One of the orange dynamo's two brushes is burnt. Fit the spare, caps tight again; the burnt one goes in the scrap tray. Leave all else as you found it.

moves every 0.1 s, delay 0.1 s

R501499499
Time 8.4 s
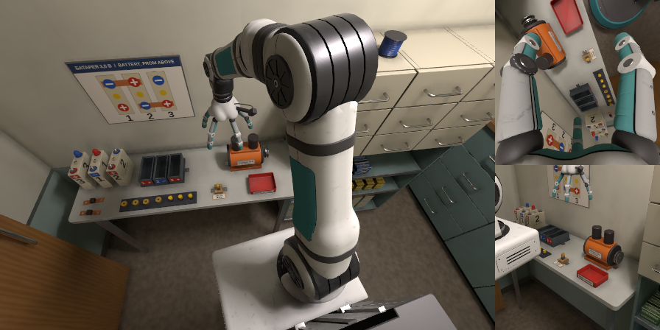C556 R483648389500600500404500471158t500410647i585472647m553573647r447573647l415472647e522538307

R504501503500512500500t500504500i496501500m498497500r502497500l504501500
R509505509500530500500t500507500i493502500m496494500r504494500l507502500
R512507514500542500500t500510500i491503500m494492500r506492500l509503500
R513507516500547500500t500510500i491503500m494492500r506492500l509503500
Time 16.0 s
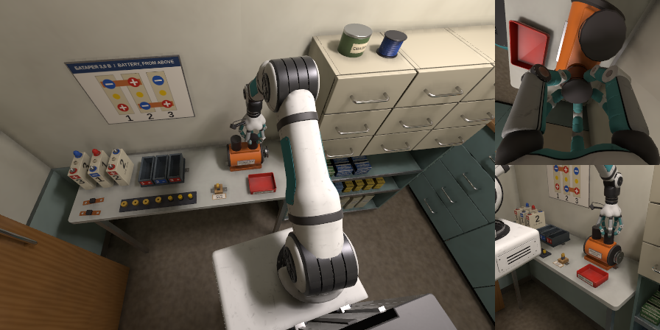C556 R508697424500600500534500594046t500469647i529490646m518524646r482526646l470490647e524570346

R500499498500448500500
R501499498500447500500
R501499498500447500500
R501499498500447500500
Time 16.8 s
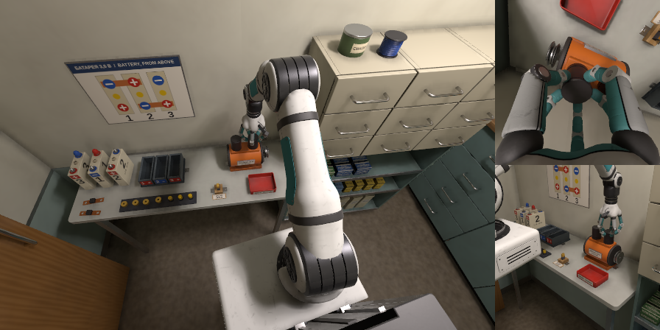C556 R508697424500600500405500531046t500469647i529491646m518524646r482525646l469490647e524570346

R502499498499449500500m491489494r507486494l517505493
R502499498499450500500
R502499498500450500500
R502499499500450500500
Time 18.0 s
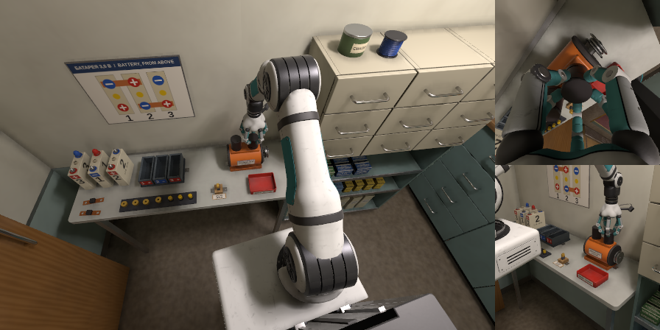C556 R509697424500600500499500400046t500468647i529491646m518524646r481525646l469489647e524569346

R501499499500501500500t500509497i489501496m494492496r505490496l513505495
R501499499500502500500t500503499i496500499m498497499r502496499l505502499
R501499499500502500500t500499500i501500500m500501500r499500500l500499500
R501499499500502500500r499500500l499500500
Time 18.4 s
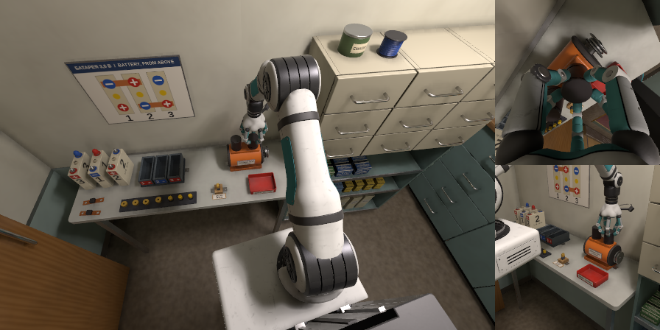C556 R509697424500600500497500400047t500467647i529490646m518524646r481525647l469489648e524569346

R501499499500504500500m500501500r499500500
R501499499500510500500t500499500i501500500m500501500r499501500l499500500
R500499499500526500500t500497500i503499500m502503500r498502500l498499500
R500499500500542500500r498502499l498498499
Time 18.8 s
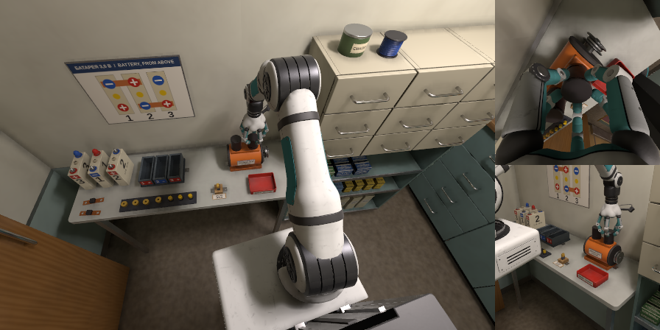C556 R509697424500600500484500401051t500466647i531490647m519526647r480527647l467489648e524569346

R500499500500550500500t500499500
R501499500500552500500r500501500l499500500
R501499499500551500500i501500500l500501500
R501499499500551500500m500501500
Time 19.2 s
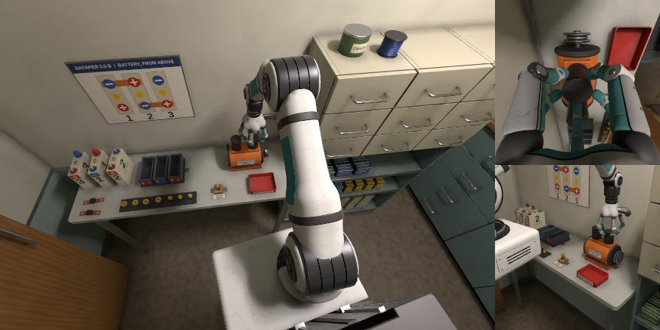C556 R508697424500600500421500439055t500464647i533489647m521528647r479529646l465488647e524570346

R500499499500552500500
R500499500500552500500
R501499500500551500500
R501499499500551500500
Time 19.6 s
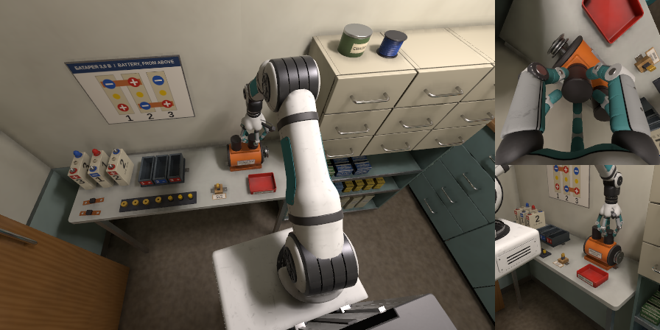C556 R508697424500600500401500513055t500464647i534489647m521529647r479529647l465489647e524570346

R501499499500551500500
R501499499500551500500
R501499499500552500500
R501499499500552500500
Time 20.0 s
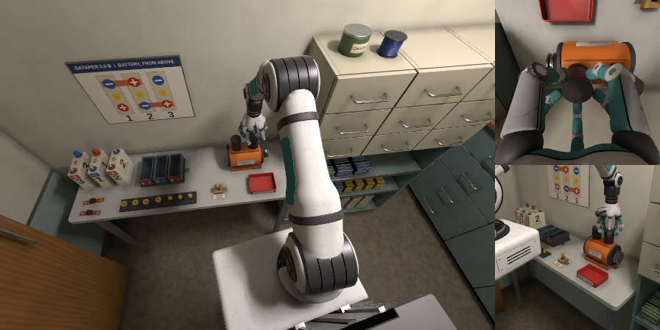C556 R508697424500600500439501579055t500464647i534489647m521529647r479529647l465489647e524570346

R501499499500551500500
R501500499500551500500
R501500499500552500500
R501499499501552500500
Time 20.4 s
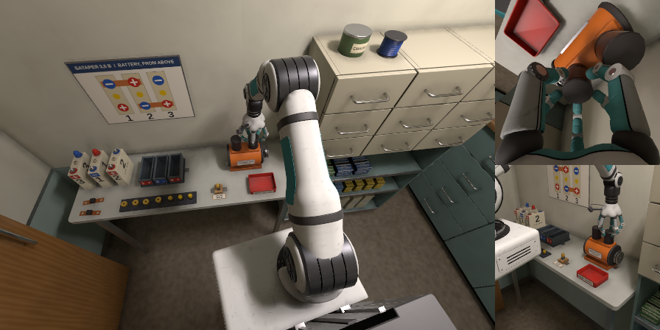C556 R508697424500600499513501599055t500464647i534489647m521529647r479529647l465489647e524570346

R501499499501551500500
R500499499500551501500
R501499499500551501500
R501499500500551500500
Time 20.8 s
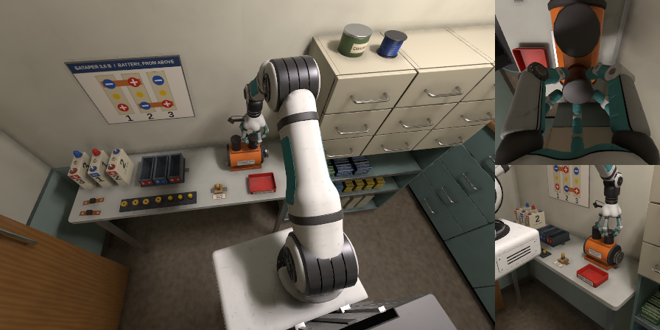C556 R508697424499600500580501560055t500464647i534489647m521529647r479529647l465489647e524570346

R501498500500551500500
R501499499500552500500
R501499499500552500500
R501499499500551500500
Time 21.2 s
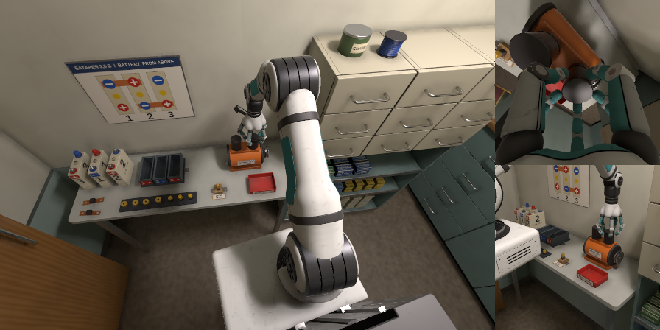C556 R508697424500600500599500486055t500464647i534489647m521529647r479529647l465489647e524570346

R501499499500551500500
R501499499500551500500
R501499499500546500500
R500499499500533500500
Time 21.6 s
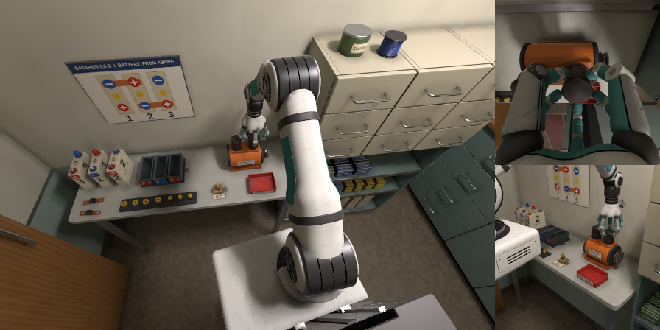C556 R508697424500600500561500421055t500464647i534489647m521529647r479529647l465489647e524570346

R500499499500520500500
hold
hold
R501499499500500500500
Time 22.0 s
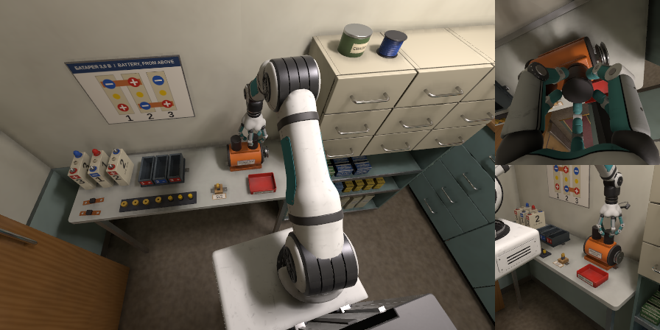C556 R508697424500600500539500408055t500464647i534489647m521529647r479529647l465489647e524570346

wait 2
R501499499500499500500t500504500i497501500m498497500r502497500l504501500
R501499499500498500500t500506500i495501500m497496500r503496500l506502500
R501499500500497500500t500506500m497496500r503496500
R501499499500497500500t500501500i499500500m497496500r503496500l506502500
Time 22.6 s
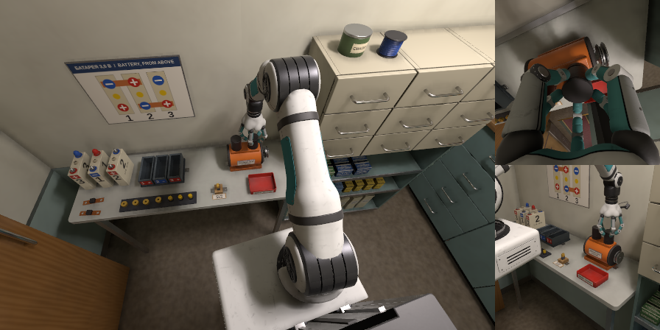C556 R508697424500600500541500409049t500467647i532490647m519527647r481526647l469490647e524570346

R501499499500496500500t500504499i497501499m498496499r502497499l504501499
R501499499500491500500t500508496i491503496m495492496r506493496l509503495
R501499499501475500500t500513495i485504494m492487494r509489494l514505493
R501499499501458500500t500513494i483505493m491486492r510487493l516506492
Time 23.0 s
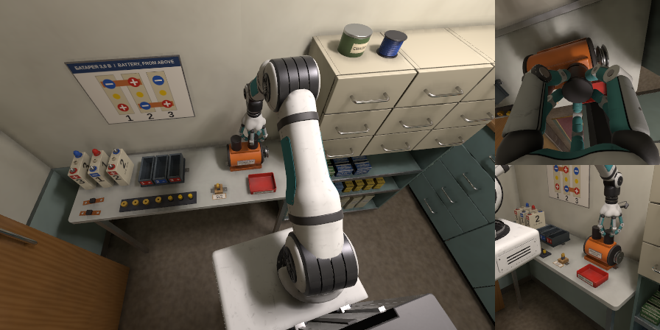C556 R508697424500600500552500415047t500468647i531491646m518526647r482525647l471490647e524570346

R501498499500450500500i484504494m492486493
R501498499500448500500r509488494l515505494
R501498499500448501500
R501498499500449500500
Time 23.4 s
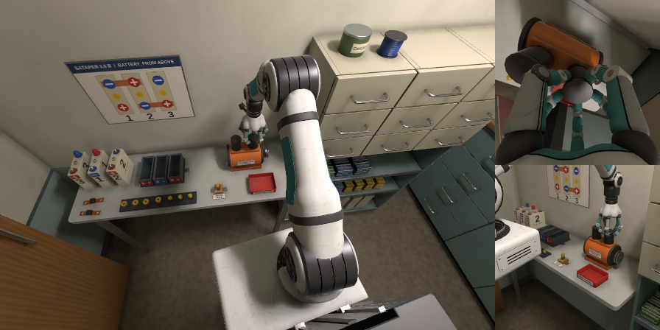C556 R508697424500600500597500474046t500469647i530491646m518525646r482525646l471490646e524570346

R501498499500449500500
R501498499500448500500
R501498499500448500500
R500498499500449500500
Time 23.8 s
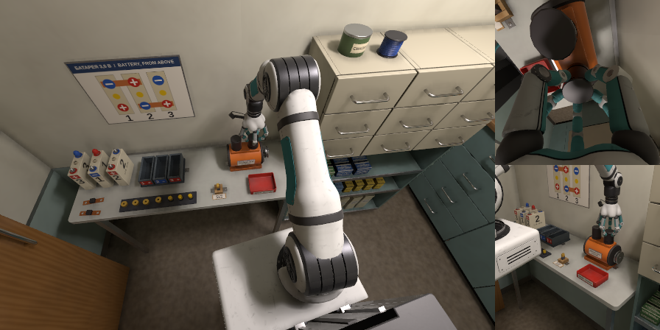C556 R508697424500600500587500550046t500469647i530491646m518525646r482525646l471490646e524570346

R500498499500449500500
R501498499500448500500
R501498499500448500500
R501498499499449500500
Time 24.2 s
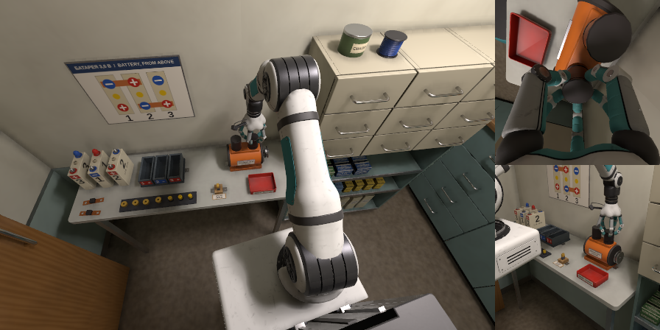C556 R508697424500600500526500597046t500469647i530491646m518526646r482525646l471491646e524569345

R500498499499449500500
R500498499500449500500
R501498499500448500500
R501498499500448500500
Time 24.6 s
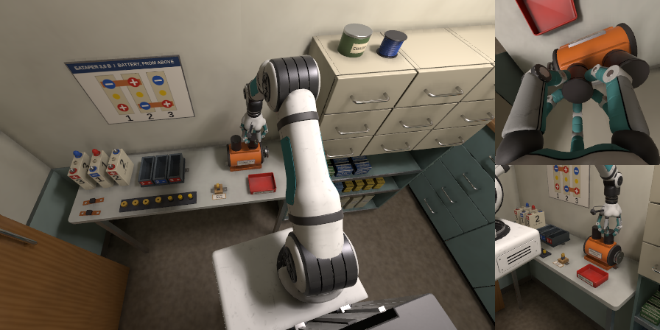C556 R508697424500600500450500587046t500469647i530491646m518526646r482525646l471490647e524570346

R501498499500449500500
R501498499500449500500
R501498499500448500500
R501498499500448500500
